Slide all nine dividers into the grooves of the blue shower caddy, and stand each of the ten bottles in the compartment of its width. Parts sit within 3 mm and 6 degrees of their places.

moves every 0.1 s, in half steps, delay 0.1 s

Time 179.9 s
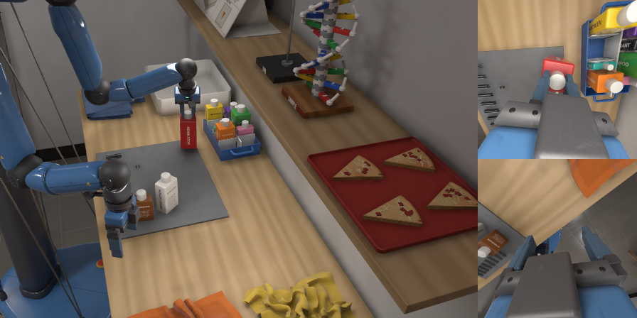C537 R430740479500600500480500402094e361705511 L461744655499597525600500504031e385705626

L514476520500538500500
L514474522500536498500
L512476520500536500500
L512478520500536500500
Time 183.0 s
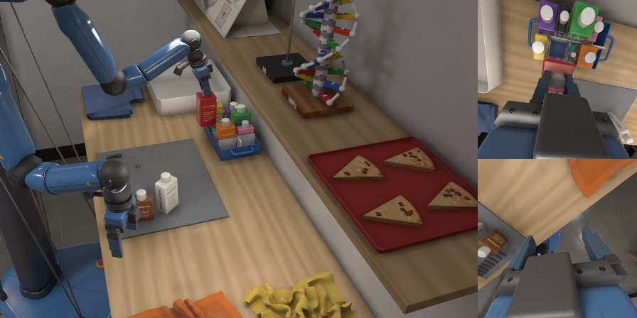C537 R430740479500600500480500402094e361705511 L480730673524597508533500406031e398701637

L543506515
L526512510
L509522505
L500530500
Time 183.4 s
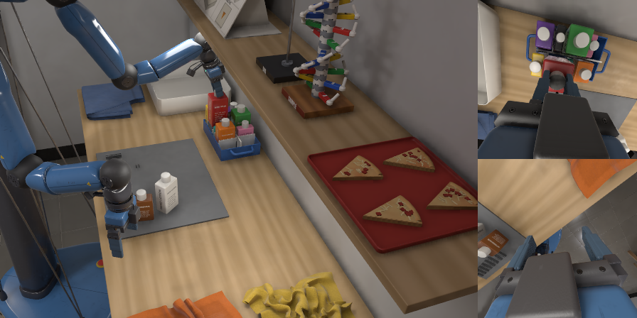C537 R431740479500600500480500402094e361705511 L490733677524597508533500406031e406697640

L498540498
L498544498
L498546500
L498546500
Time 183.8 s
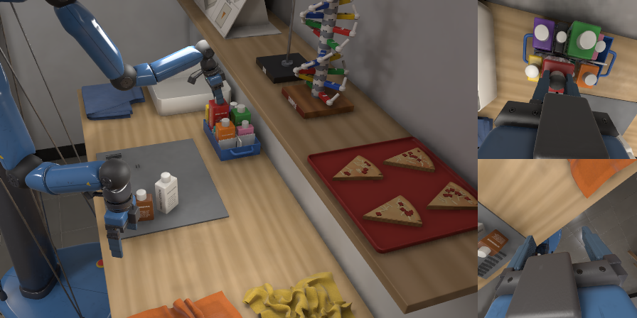C537 R430740479500600500480500402094e361705511 L491742677524597508533500406031e404698639

L498532498
L498518498500500500515
L500506500
hold
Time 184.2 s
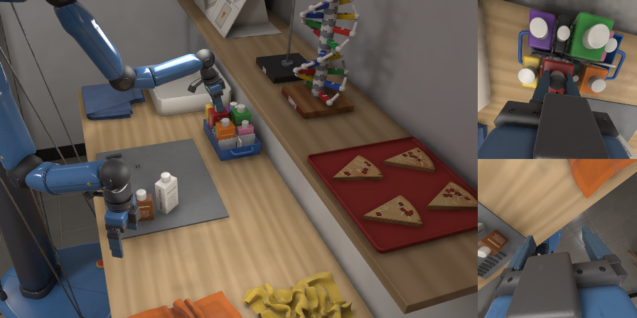C537 R431740479500600500480500402094e361705511 L491750677524597508533500406031e403698639

hold
hold
hold
hold
